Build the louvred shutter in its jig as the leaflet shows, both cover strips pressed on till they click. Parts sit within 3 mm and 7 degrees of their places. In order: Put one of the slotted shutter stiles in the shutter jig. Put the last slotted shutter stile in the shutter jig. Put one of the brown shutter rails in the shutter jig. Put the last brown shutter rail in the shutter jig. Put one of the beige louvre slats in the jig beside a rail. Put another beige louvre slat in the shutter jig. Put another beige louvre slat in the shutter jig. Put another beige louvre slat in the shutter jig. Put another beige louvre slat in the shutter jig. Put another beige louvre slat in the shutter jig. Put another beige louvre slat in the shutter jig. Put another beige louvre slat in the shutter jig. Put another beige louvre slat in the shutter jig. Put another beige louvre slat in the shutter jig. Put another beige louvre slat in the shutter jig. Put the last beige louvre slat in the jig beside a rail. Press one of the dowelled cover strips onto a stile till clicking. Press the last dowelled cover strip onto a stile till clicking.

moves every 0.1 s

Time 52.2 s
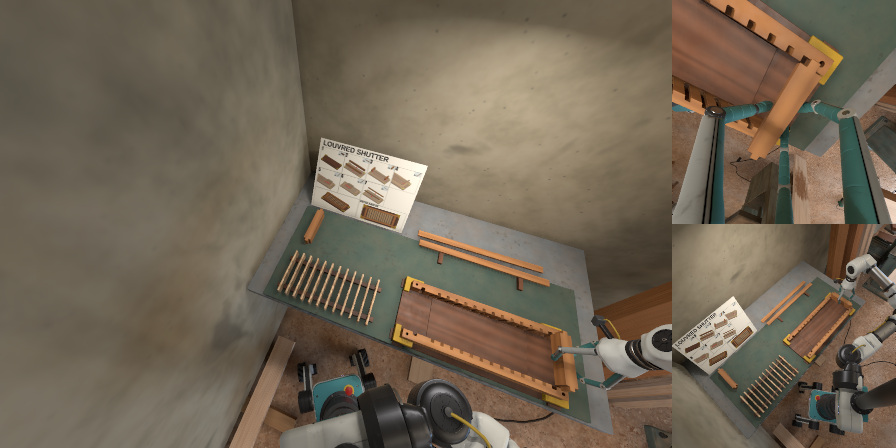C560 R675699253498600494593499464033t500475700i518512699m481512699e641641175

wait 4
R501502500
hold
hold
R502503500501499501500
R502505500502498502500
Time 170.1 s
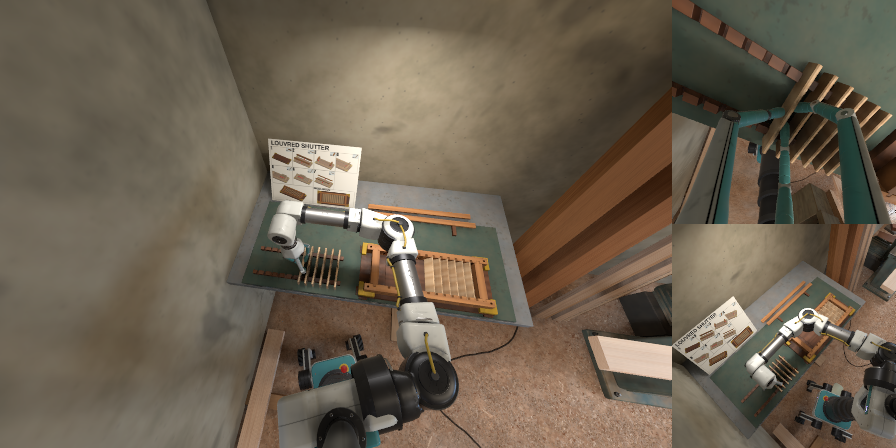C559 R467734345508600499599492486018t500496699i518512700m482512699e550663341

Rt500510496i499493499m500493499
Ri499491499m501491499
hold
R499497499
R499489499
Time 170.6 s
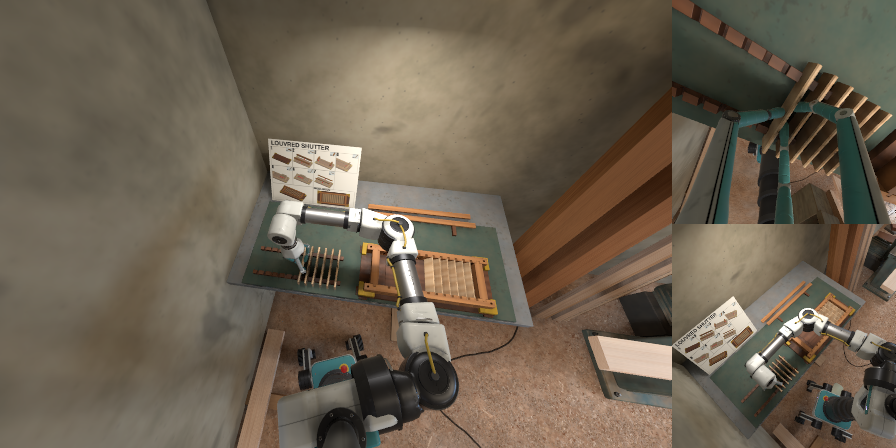C559 R467734345508600499599492486018t500495699i517511700m482511700e550663341

R500477499
R501462499
R507452498499500501500
R525453496500500503500
R547462494500500506500
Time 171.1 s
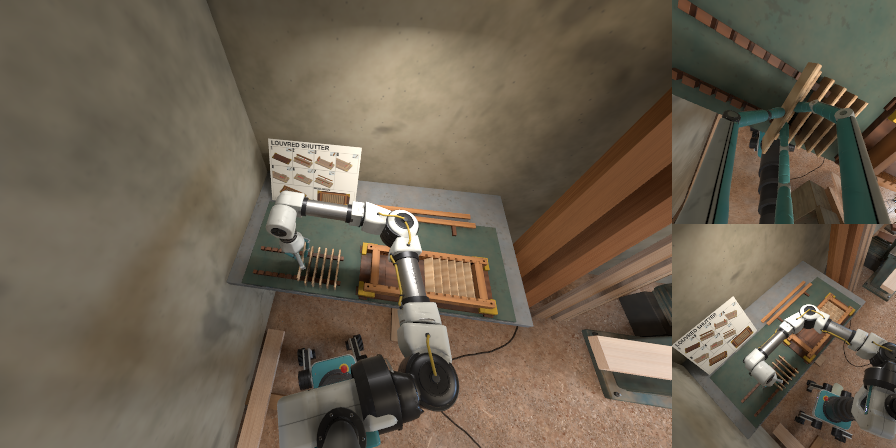C559 R470720344507600499599493486017t500495699i517511700m482511700e553657342

R568477492500500508500
R580488491500500509500
R585495490500500510500
R586498489501500510500
R586499489501500510500e605505445
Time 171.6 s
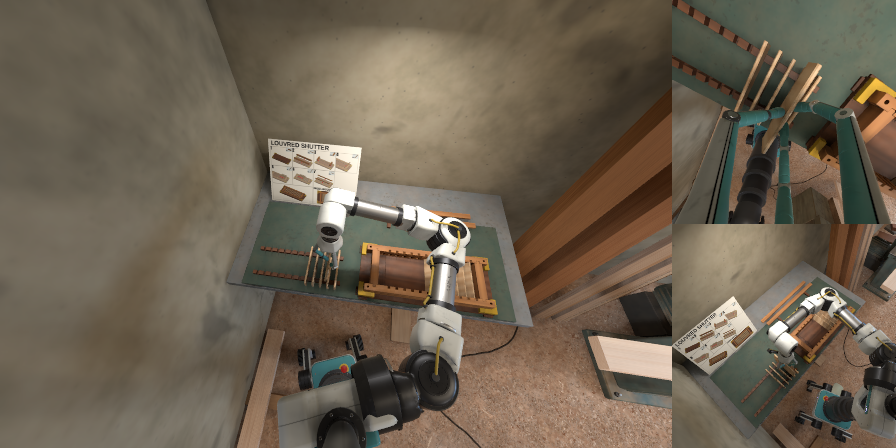C559 R500714341493600500599507486017t500495699i517511700m483511700e591658333

R586499489501500510500e603501432
R585498489500499510500
R586498489500499510500
R586499489500499510500
R586499489500500510500
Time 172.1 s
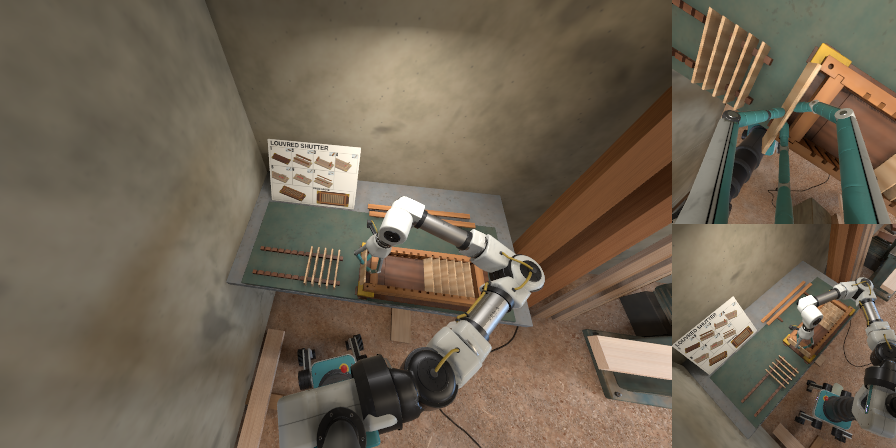C559 R533714338478598501597522487017t500495699i517511700m482511700e629657301

R586499489501500510500
R586498490501500510500
R587498490501500510500e527472401
R587498490501500510500e517475409
R587499490501500511500
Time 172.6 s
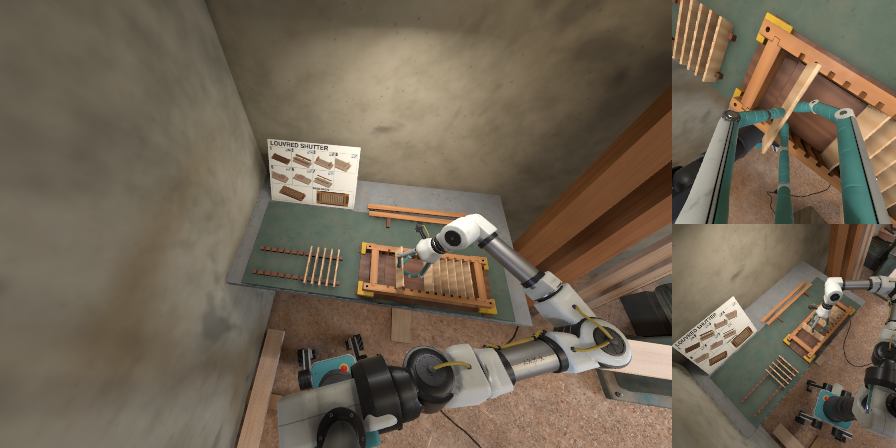C559 R568714334464593502592536487017t500495699i517511700m482511700e645647260

R585500490501500511500
R580502491501499510500
R570504492501499509500
R546509494501499506500
R523514496501500504500e500504493
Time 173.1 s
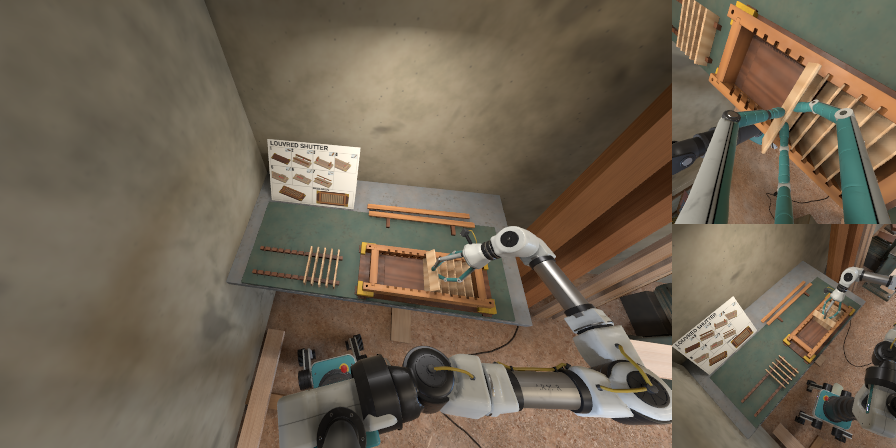C559 R598715331450587503586550488017t500495699i517511700m482511700e645642240

R505513499
R498508500
hold
R497501499
hold
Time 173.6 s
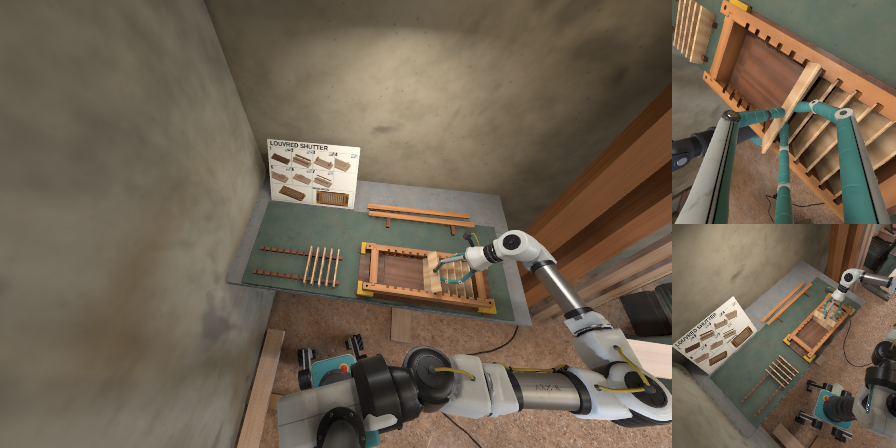C559 R599719332449586504585551488017t500495699i517511700m482511700e645644240

hold
R498499499
hold
hold
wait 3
R498499499501500501500
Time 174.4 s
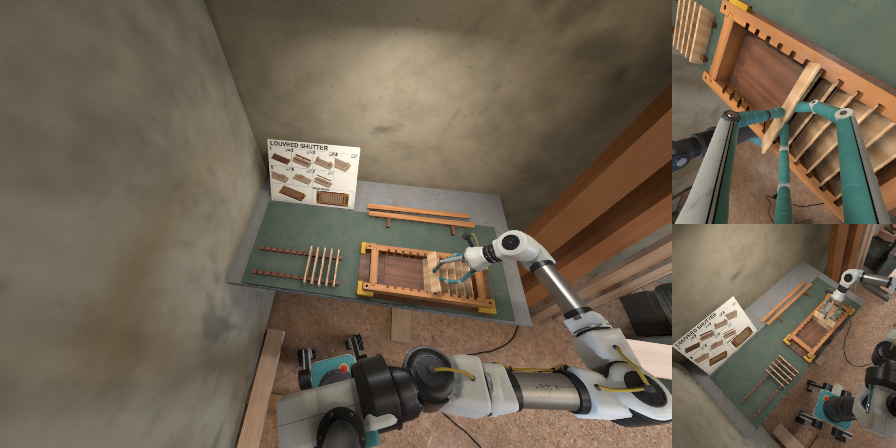C559 R599720332449586504585551488017t500495699i517511700m482511700e645644240

R497500498502501502500
R496502498
R496503498
R496503500
R496503501
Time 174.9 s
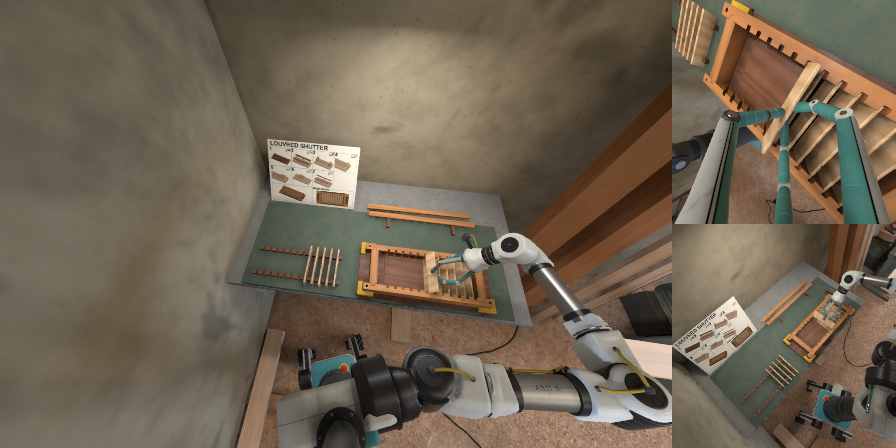C559 R597721332448585506584553489017t500495699i517511700m482511700e645644239

R496502501
R496503500501501500500
R495503499502501500500
R494504498503502500500
R494503497503502500500
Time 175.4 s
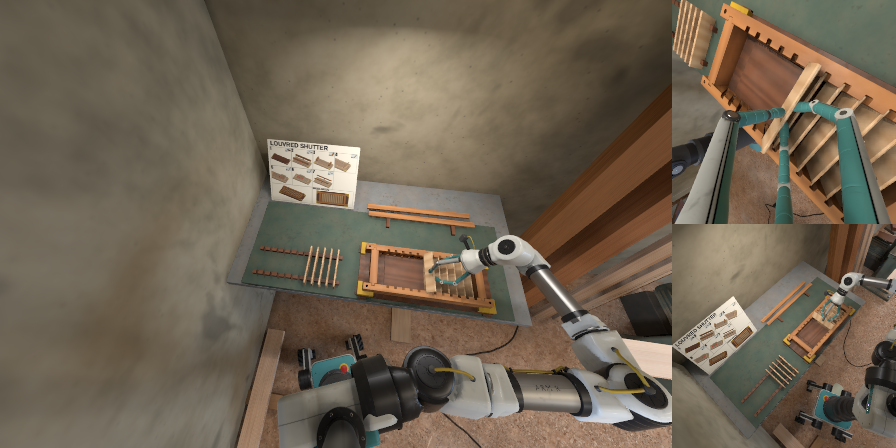C559 R596723332448585508584553489017t500495699i517511700m482511700e645644239

R494504497
R495504498
R494504499501501500500
R494504500
R494504499
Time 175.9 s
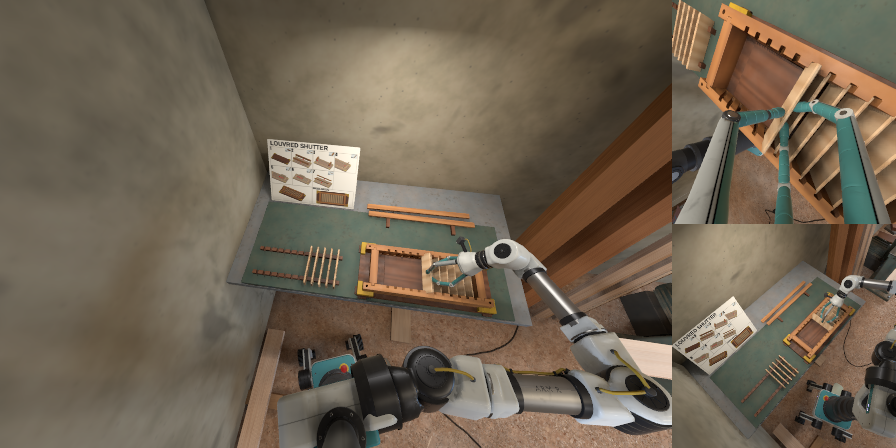C559 R594725332448585510584553488017t500495699i517511700m482511700e645644238

R495504499
R494505500
R494505500
R494504500
R494504499
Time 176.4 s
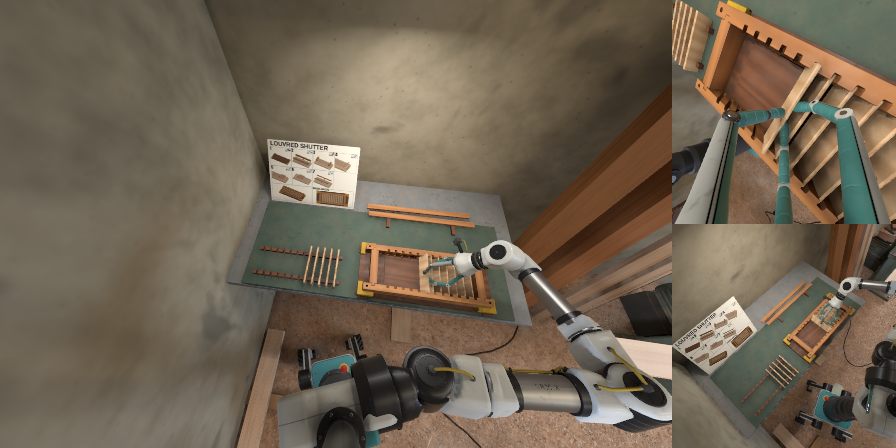C559 R592727333448585510584553488017t500495699i517511700m483511700e645644239

R494504499
R495503499
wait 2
Rt500501500i500499499m500499500
Rt500502499i499498498m501499500
Rm501498500
Rm501498500
Rt500501500i500499501m500499500
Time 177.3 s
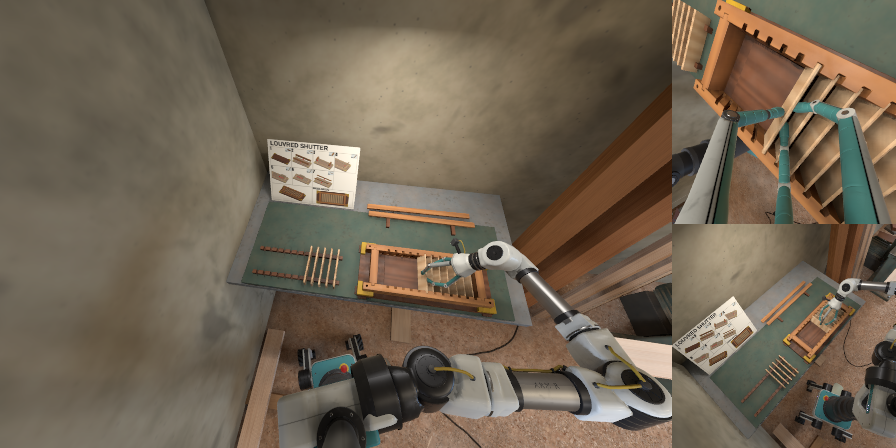C559 R591729333448585510584553488019t500494699i518512700m483511700e645644240

R500498499t500499500i501500501m499500500
R501497499t500498500i502501501m498501500
R503494499t500498500m497501500
R508487498t500498500i503502500m497502500
R511479497500500499500t500491501i507503500m493504500
R504470497500500498500t500481500i510505499m489506499
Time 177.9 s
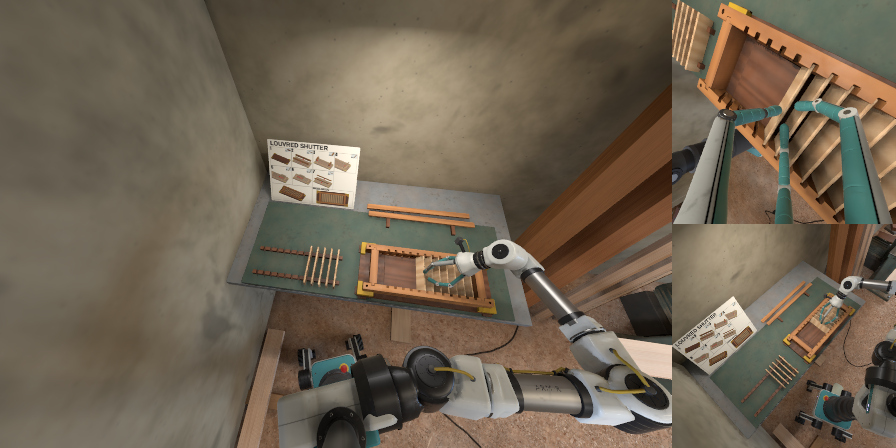C559 R593724332448585510584553488032t500487700i523514700m477514700e645643238

R488467499499500496500t500481500i510505499
R460474503499500493500i505502500m495502500e501502516
R436484506498499490500i500499500m500499500e502506536
R420492508498499489500i497498500m503498500e501512554
R414496508498500488500i496498500m504498500e498517569
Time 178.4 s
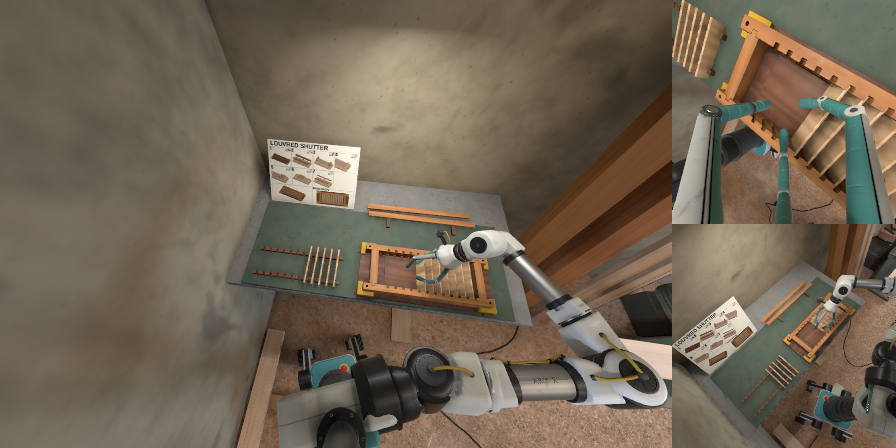C559 R574717334458591508590542487050t500471699i528516699m472516699e646644247

R413497508498500488500
R413498508498500488500i498499500m502499500
R413498508498500488500
R413498508498501488500e456529608
R412497508498501488500e441524609
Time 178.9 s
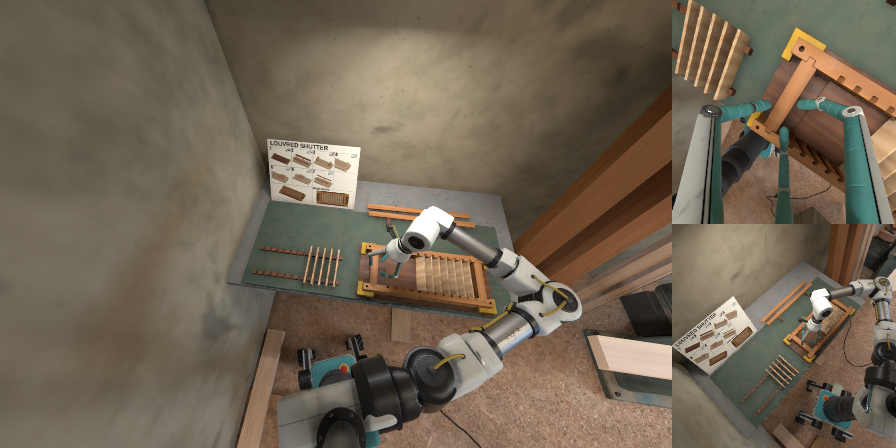C559 R540717337475597504596526486047t500471699i526515700m474515699e637656286

R412497508499501488500e427517604
R412497507499500488500e415511596
R412498507499500488500e407505585
R412498506498500488500
R412498507498500488500
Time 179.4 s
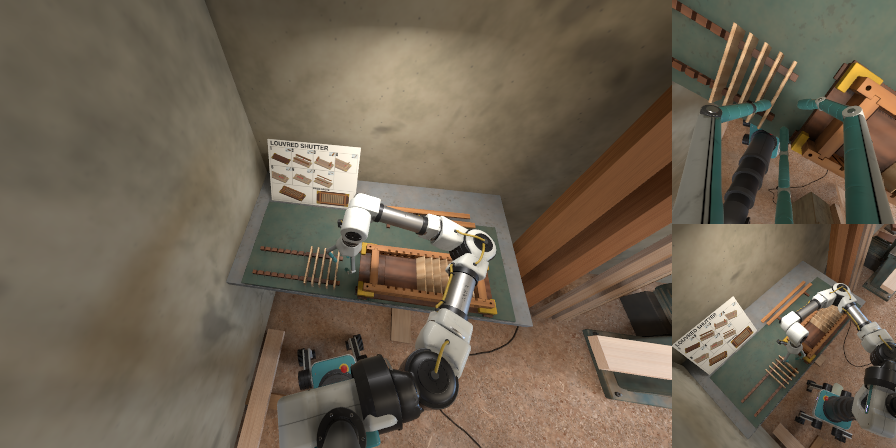C559 R506717341492600501599508485047t500471699i526515700m474515699e603660326

R412498507498500488500
R416501506499499488500
R425510504499499489500e409493522
R439519503500500492500e428489512
R461523502500500495500e456493505
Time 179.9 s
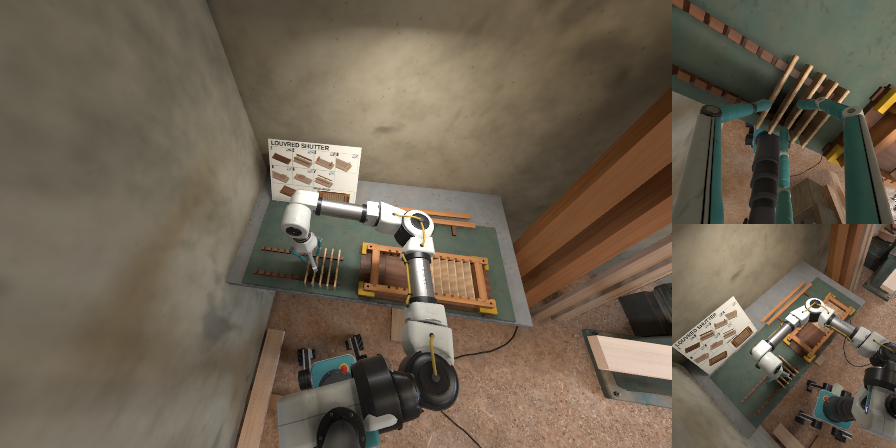C559 R478721343508600498599492486047t500471699i526515700m474515699e563657342

R480522501
R493516500
R498510499
R499505499
hold
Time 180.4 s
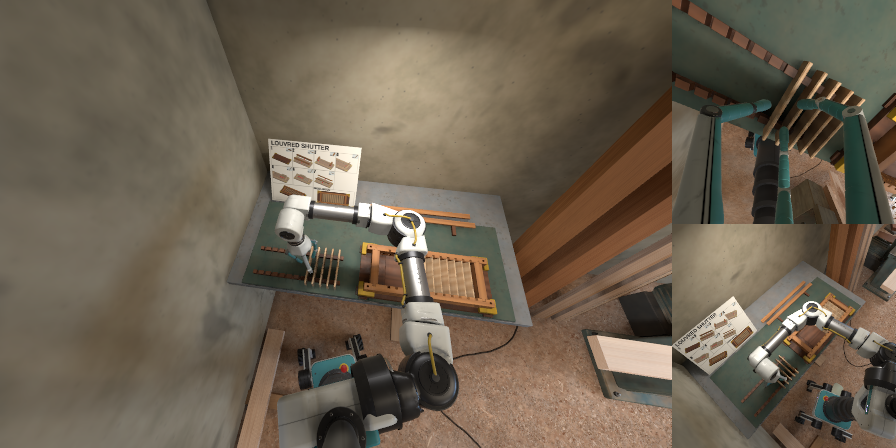C559 R475727344509600498599491486047t500471699i526515700m474515699e557658342

hold
hold
hold
R499507499
R499514499
R499520498501500500500
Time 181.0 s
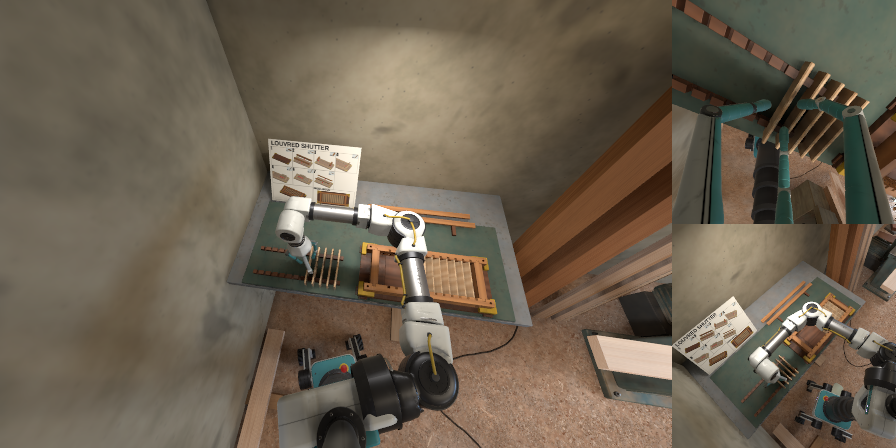C559 R474730344509600498599491486047t500471699i526515700m474515699e557659342

R499519498
R499513498
R499506499
hold
hold
hold
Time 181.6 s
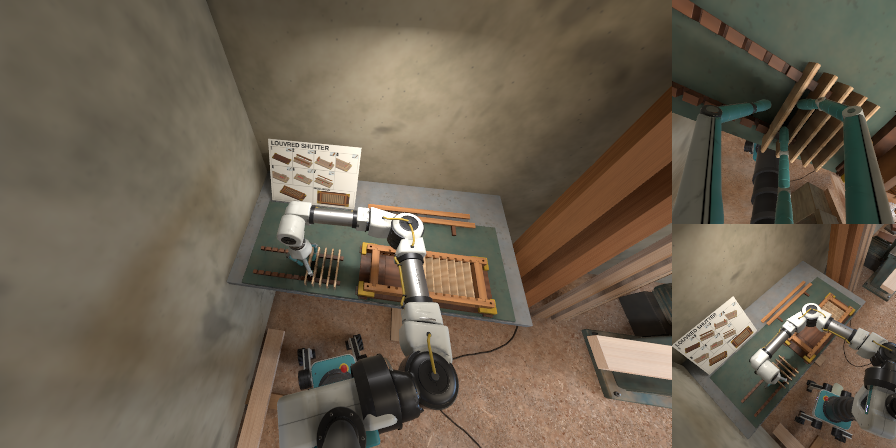C559 R474734344509600499599491486047t500471699i526515700m474515699e557662342

Rt500513500i492495500m509495500
Rt500511501
Rt500511501i493496500
Rt500513499
Rt500514498
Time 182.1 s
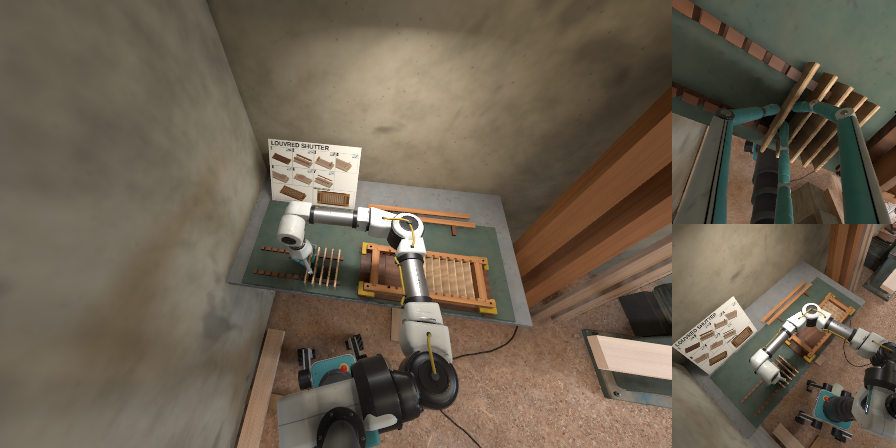C559 R474734344509600499599491486021t500489700i517510699m483510699e557662342

hold
Rt500506499
Rt500507499i500498500m500498500
Rt500509498i500497500m500497500
Rt500509497i500496499m500496500
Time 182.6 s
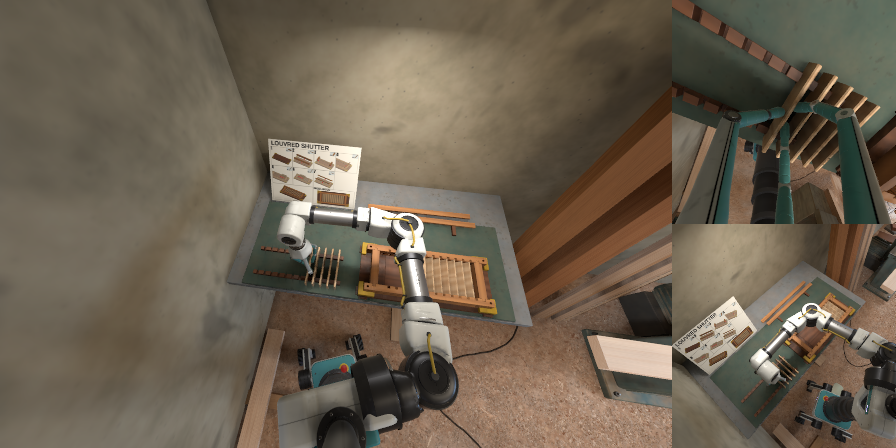C559 R474734344509600499599491486018t500496700i518512700m483512700e557662342

Rt500510496i499494499m500494500
Rt500510495i499492498m500493499
Ri499491498m501491498
hold
R500494499
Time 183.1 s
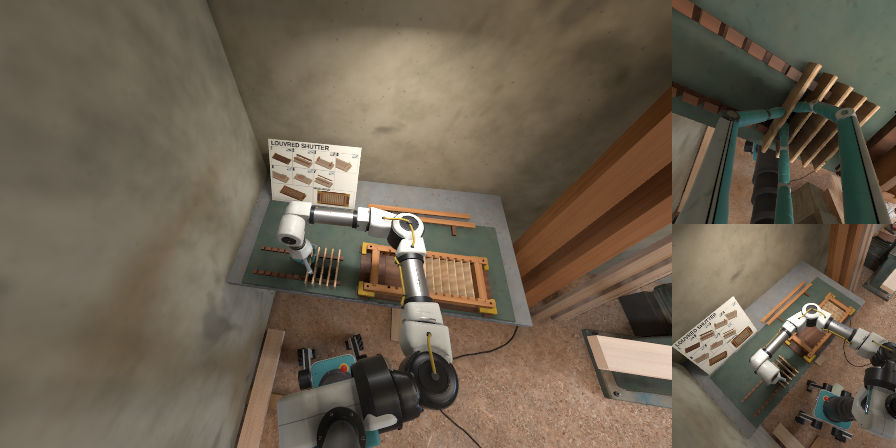C559 R474734344509600499599491486017t500495699i517510699m483510700e557662342

R500484499
R500470499
R502456498
R515451497500500502500
R535456495500500505500
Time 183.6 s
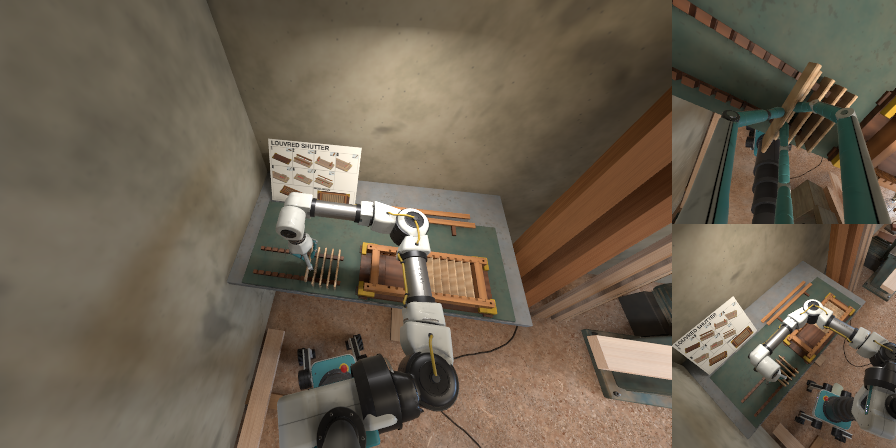C559 R477720344507600499599493486017t500495699i517510699m483510699e559656342

R558469493501500508500
R574482491501500510500
R583492491501500511500
R586497490501500512500
R587499489500500512500
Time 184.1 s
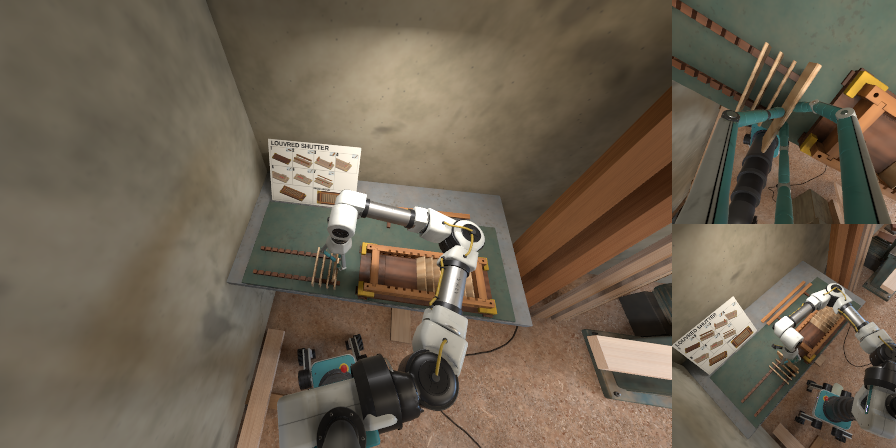C559 R506715341491600501599509486017t500495699i517510699m483510699e595656332

R586499489500500512500
R586499489501500511500
R586499489501499511500
R586498489501499511500
R586498490501499512500
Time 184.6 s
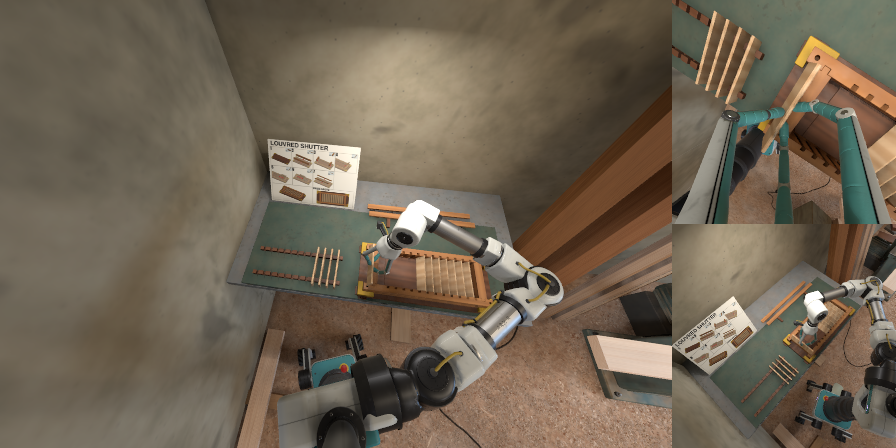C559 R540715337474597502596526487017t500495699i517510699m483510699e632656296

R586499490501500512500
R586499490501500512500e533478395
R587499490501500512500e520478404
R586499491501500512500e511484417
R583500491501500511500
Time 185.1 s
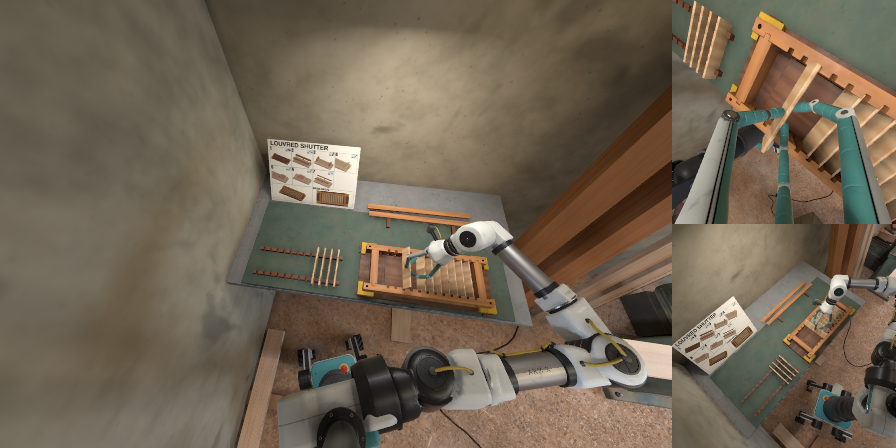C559 R575714334458591503590542487017t500495699i517510699m483510699e646647255

R576502491502500511500
R559506493502500509500
R534512496501500506500
R513514498
R501511499
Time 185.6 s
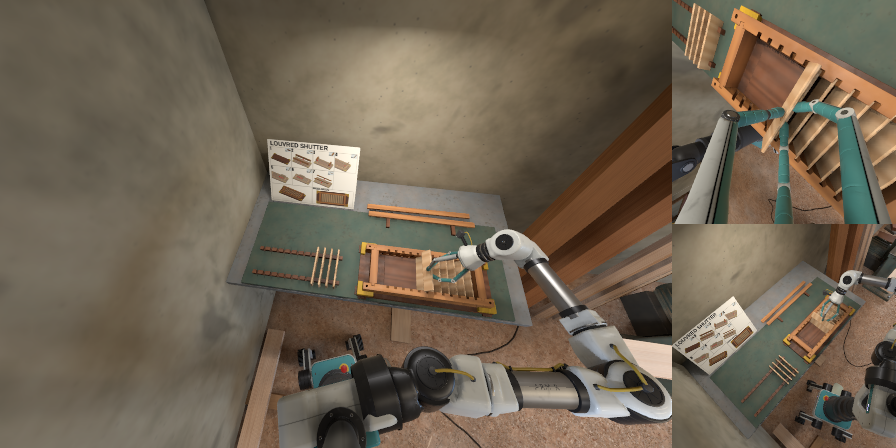C559 R592718332448586505585552488017t500495699i517510699m483510699e645645241

R497506499
R497502499
hold
R498500499
hold
hold
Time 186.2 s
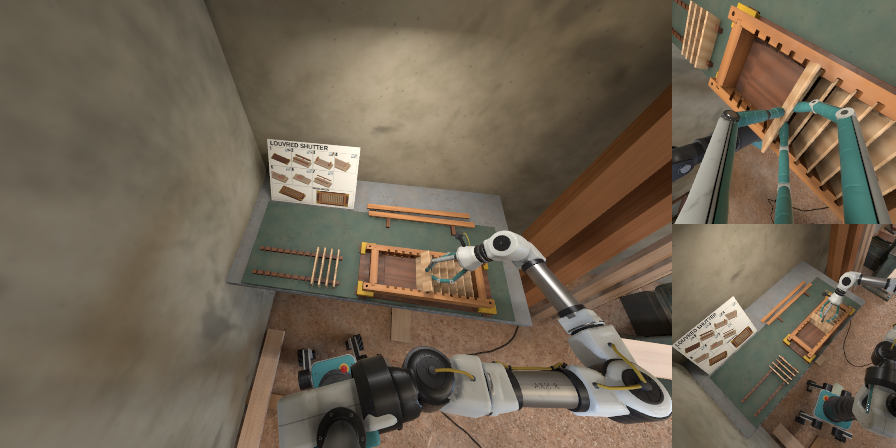C559 R592719332449586505585551488017t500495699i517510699m483510699e646645241

hold
hold
hold
R498498499
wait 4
R499499499500499502500
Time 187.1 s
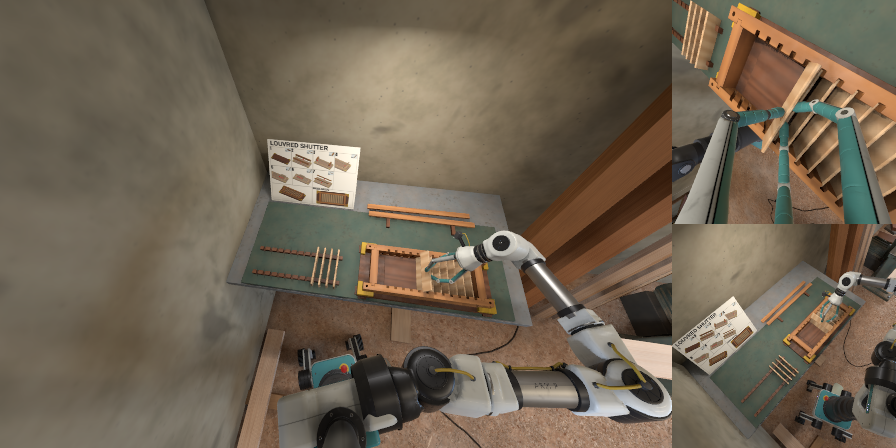C559 R591719332449586505585551488017t500495699i517510699m483510699e646645241

R499499500500499505500
R499500500500499507500
R499501500
R498502499
R496502499
